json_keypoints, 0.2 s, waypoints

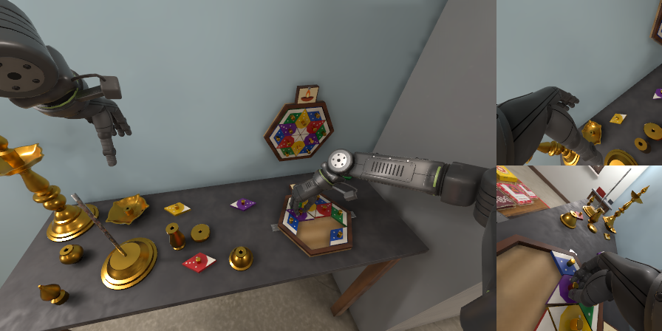R 486 -279 32, 0 0 -100, 11 99 0, 6, tips 13 29 105, 21 50 106, 5 45 104, -8 34 51, -18 34 46. L 502 139 343, 0 0 -100, -100 1 0, 81, tips 13 10 103, 18 -89 104, 3 -90 105, -11 -90 102, -24 -88 86. Base. Camera 142 -26 555, 74 -18 -65, -23 -97 0
{"right": {"points": [486.0, -278.3, 152.2, 484.9, -291.3, 32.2, 487.8, -265.8, 32.2], "thumb": [13.1, 28.9, 104.7], "index": [20.8, 49.9, 105.9], "middle": [5.2, 44.5, 104.5], "ring": [-8.1, 34.5, 51.1], "little": [-18.2, 33.9, 46.3]}, "left": {"points": [502.6, 139.4, 462.5, 452.2, 139.9, 342.6, 552.7, 138.9, 342.5], "thumb": [12.6, 10.3, 103.3], "index": [17.7, -89.1, 104.2], "middle": [3.4, -89.6, 105.2], "ring": [-10.5, -90.1, 102.1], "little": [-23.7, -87.9, 85.7]}, "base": [0.0, 0.0, 0.000]}

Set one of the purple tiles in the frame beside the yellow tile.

{"right": {"points": [486.1, -278.5, 151.5, 484.7, -293.4, 31.6, 488.1, -264.1, 31.5], "thumb": [13.1, 26.7, 104.6], "index": [20.8, 52.1, 105.9], "middle": [5.2, 47.6, 104.5], "ring": [-8.1, 34.6, 51.0], "little": [-18.0, 33.9, 46.5]}, "left": {"points": [502.5, 139.2, 462.6, 452.1, 139.7, 342.7, 552.7, 138.7, 342.6]}, "base": [0.1, 0.0, 0.000]}
